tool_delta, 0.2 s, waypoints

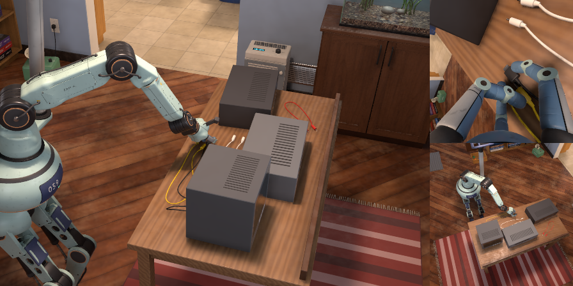R 17 1266 1815, 42 65 64, -14 74 -66, 39, tips 0 29 102, 23 13 146, -23 13 147. Base. Camera 1307, 2 58 81, 100 -3 0

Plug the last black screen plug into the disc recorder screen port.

R506509509499500500499t500500500i500500500m499501500 B500500500
